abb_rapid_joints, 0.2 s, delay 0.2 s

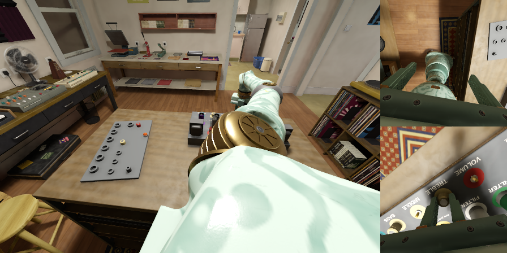R joints 115 111 -115 35 -118 97 -5, 15 -818 84, 0 0 -100, -99 16 0, 23. L joints 136 10 -104 86 164 -107 104, 409 13 376, 0 0 -100, 0 -100 0, 110. Torso joints 376. Base. Head -72 39. Camera 74 -74 545, 24 -74 -63, -95 -31 0
T_ROB_R: MoveAbsJ [114.9,111.4,-115.1,35.2,-118.1,96.6,-4.6], vmax, fine, tool0;
T_ROB_R: g_MoveTo 23.4;
T_ROB_L: MoveAbsJ [135.8,10.2,-104.2,86.3,164.1,-107.1,104.3], vmax, fine, tool0;
T_ROB_L: g_MoveTo 110.0;
Set_torso [375.7];
Set_base [0.0,0.0,0.0];
Set_head [-72.0,39.1];

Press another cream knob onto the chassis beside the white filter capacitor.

T_ROB_R: MoveAbsJ [114.8,111.0,-114.9,34.5,-118.1,96.8,-5.0], vmax, fine, tool0;
T_ROB_R: g_MoveTo 36.4;
T_ROB_L: MoveAbsJ [135.7,10.1,-104.2,86.3,164.0,-107.0,104.3], vmax, fine, tool0;
Set_base [0.0,-0.2,0.0];
